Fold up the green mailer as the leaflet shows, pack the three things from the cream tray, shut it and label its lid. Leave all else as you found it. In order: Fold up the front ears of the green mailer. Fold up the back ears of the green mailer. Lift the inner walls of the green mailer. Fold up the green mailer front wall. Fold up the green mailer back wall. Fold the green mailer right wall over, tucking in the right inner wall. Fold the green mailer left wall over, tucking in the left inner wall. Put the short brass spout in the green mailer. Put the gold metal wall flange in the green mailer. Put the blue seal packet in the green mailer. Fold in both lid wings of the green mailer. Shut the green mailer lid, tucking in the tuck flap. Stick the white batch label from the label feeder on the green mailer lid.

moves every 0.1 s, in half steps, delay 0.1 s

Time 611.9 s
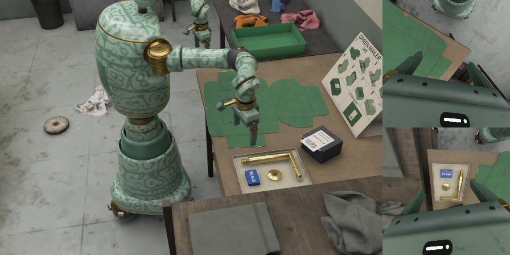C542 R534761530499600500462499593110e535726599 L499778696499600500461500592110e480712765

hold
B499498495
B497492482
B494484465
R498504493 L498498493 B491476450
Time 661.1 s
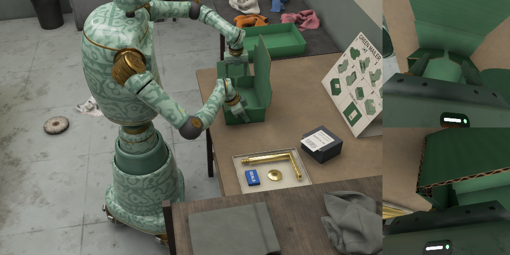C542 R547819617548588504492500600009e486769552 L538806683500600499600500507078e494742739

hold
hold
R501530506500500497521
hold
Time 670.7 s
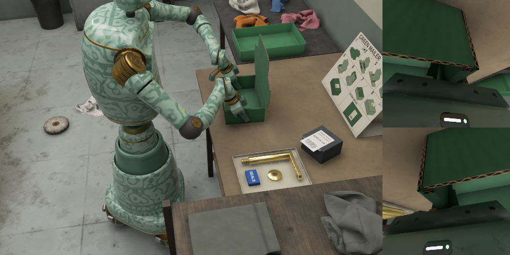C542 R547819618548588503494500600009e486770553 L542821683545588513488491599030e491749738

hold
R503500500498498499521 L501496493494504495500
R503498500 L500464487484508497500e491476529
R501486498500498500500 L491424490485506506500e497452531
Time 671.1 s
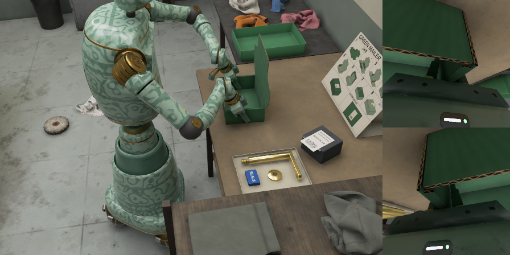C542 R547819618548588503493501600030e486770553 L542820682545589509491495599030e490749740

R497466497500500503500 L475396495490506515530e503434531
R485432496500500513500e522470492 L475394508494522513500
R478412492499500523515e532456490 L484406523495540506500
R487414469501498527500 L494418539493560496500
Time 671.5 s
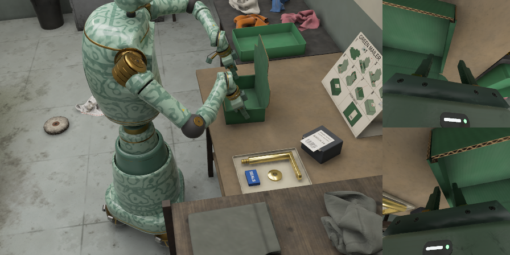C542 R546809617543590503493500600043e488767551 L538800683539592497502502600060e489737747

R500434440504498529500 L497426547491572490500
R518458406507496529500 L499428551489580485500
R534478385508494525500 L499430551487582484500
R541494378506496515500 L499430551487582484500
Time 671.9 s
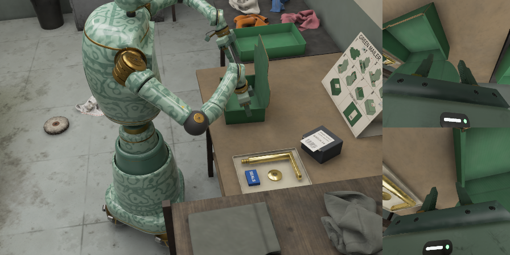C542 R548797599523597508490495599045e490755540 L538783694536587467558507581060e471729766

R542504384503500505500 L500432550487580481500
R537512396504500508500 L512440541488572483500
R534516406505498512500 L528450531490562487500
R534518409507496516500 L551462514492550491500
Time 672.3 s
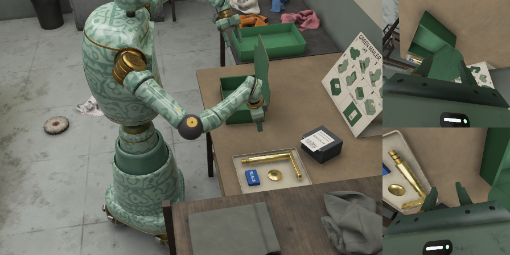C542 R556798579517598511489491599045e487753534 L539771702525581447588504547060e464727770

R534520409507496516500 L567472504494542492500
R532518412507496516500 L575478497495536491500
R529516418506496515500 L571480496496532492500
R518510447 L544488497498520496500
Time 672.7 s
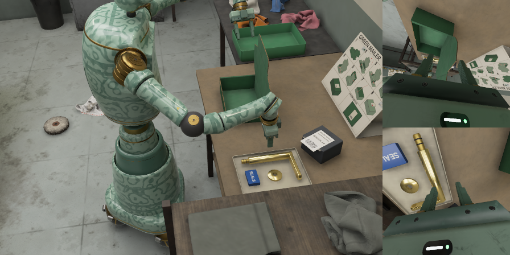C542 R563802561504599517488484598045e489750535 L554766704512577437598500518060e477728762

L517496498
R500498500498500499500
hold
hold
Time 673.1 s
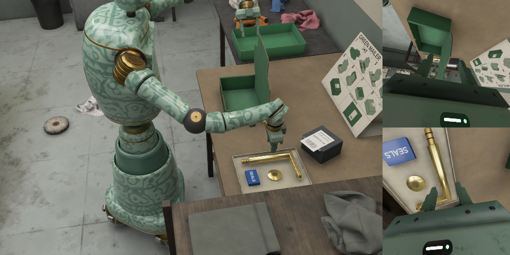C542 R564803556502598517488483598045e492749537 L557765704508576436599499512060e483728756

hold
hold
L496498499
L496498499
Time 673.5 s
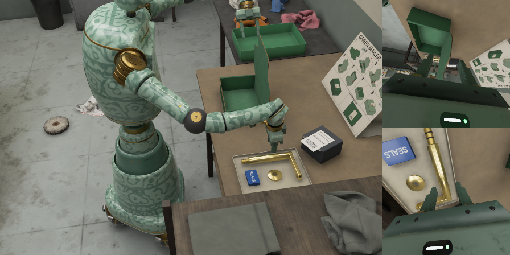C542 R564803556502598517488483598045e492749537 L557765703509577436599499513060e483728756

L497498500
hold
hold
R497534497
R497568497
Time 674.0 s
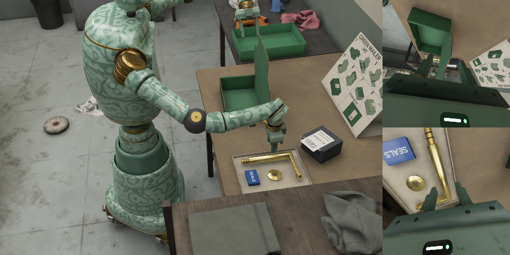C542 R565804556502598517488483598045e492749537 L557765703509577436599499513060e483728756

R496572499
R498552499
R498540499
R498534499
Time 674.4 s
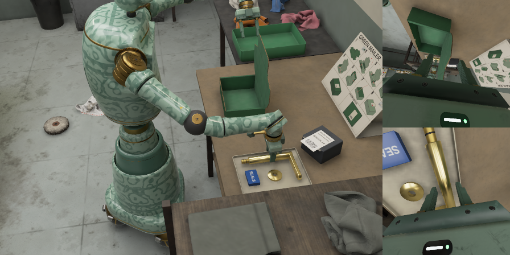C542 R564818556502598517488483598045e492754541 L557765703509577436599499513060e483728756

R499520502
hold
hold
hold
R498500499500500500460
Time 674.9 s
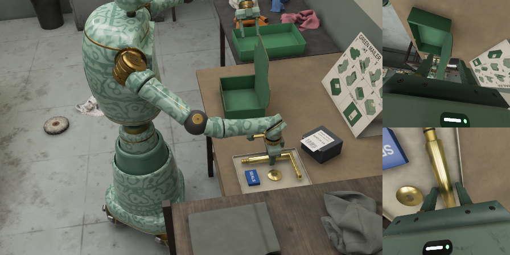C542 R564821556502598517488483598045e492755542 L557765703509577436599499513060e483728756

R498500499500500500460
R500498500500500500469
hold
hold
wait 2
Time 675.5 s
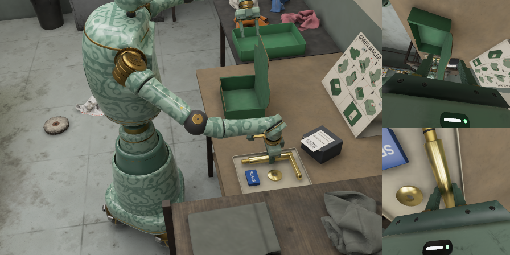C542 R564821556502598517487483598029e492755542 L557765703509577436599499513060e483728756

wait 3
R497458500
R493422505500498500500
R482410522500490500500
R460426545500480500500
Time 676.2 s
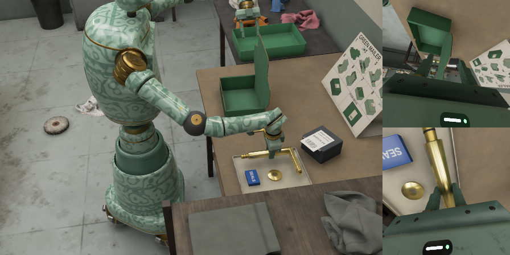C542 R563812556501598517487483598029e491753539 L557765703509577436599499513060e483728756

R437442570500470500500
R417456587500462500500
R407464599500458500500
R403468604502458501500
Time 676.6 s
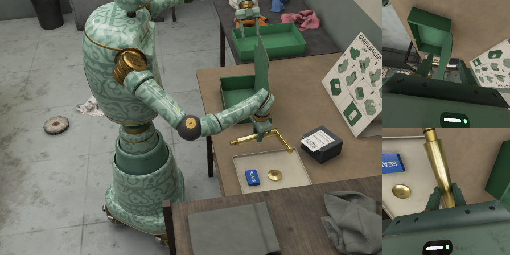C542 R549801571498599516465484592029e486752532 L557765703509577436599499513060e483728756

R403468604502458501500
R404468602502456501500
R407470605502452501500
R415476609502446501500e529510543
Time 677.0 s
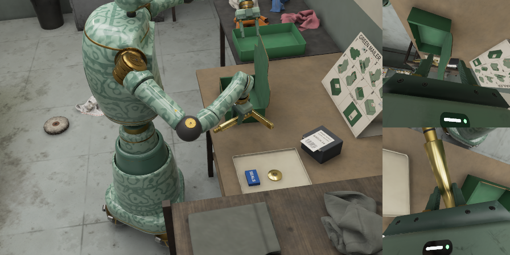C542 R530796592492599515439483578029e485752531 L557765703509577436599499513060e483728756

R432486615500438500500
R453492619501434498500
R485498621501438498500
R514502618501448498500e544512620
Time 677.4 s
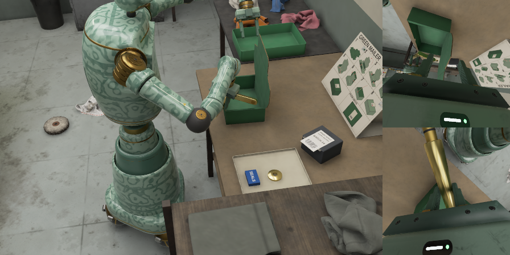C542 R518794616486598510412483544029e493754544 L557765703509577436599499513060e483728756

R530506617501452498500e535512630
R536506616501454498500e525506635
R540504614501454498500
R538504607503458497500
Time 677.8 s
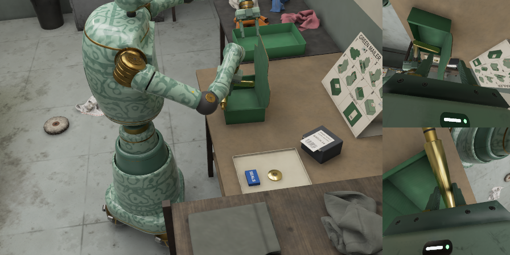C542 R524796640482598504402482511029e501756571 L557765703509577436599499513060e483728756

R523500569503472497500
R507496526
R502496501
hold
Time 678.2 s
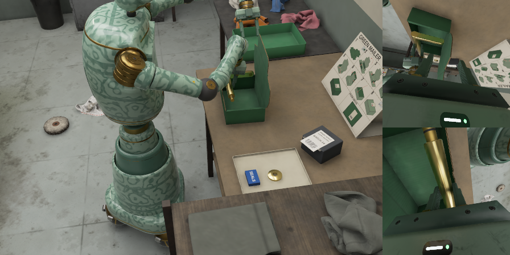C542 R528797652483598501402483494029e502754589 L557765704509577436599499513060e483728756

R500502500
R502534501
R504568501
R504584498
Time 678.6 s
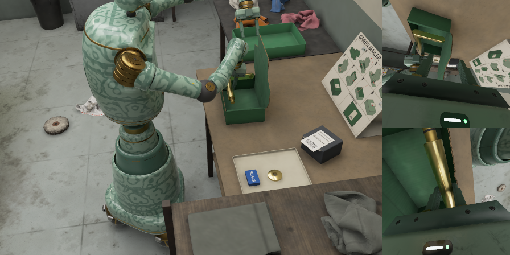C542 R528802652482598501402482494029e501756590 L557765704509577436599499513060e483728756

R506578499
R503558500
R500536500
R500522500
